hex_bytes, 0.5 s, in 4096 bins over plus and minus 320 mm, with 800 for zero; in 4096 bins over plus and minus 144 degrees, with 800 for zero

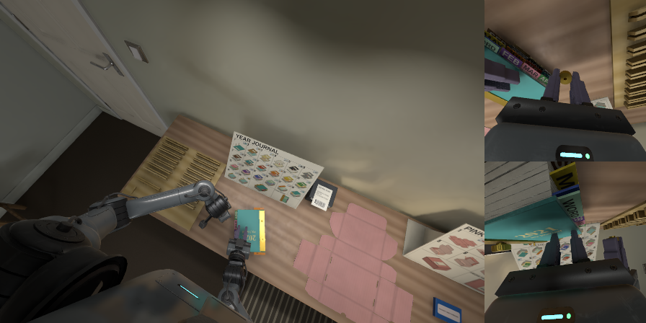R 0 903 18, 16 58 80, -98 0 19, 24. L -92 885 94, 1 100 0, -54 0 84, 23. Base. Head 29 68. Camera 982, 0 93 37, 100 0 0

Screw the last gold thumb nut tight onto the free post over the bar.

800800800800800800BFE5966547CC7FF8075F1FFF800800800800800
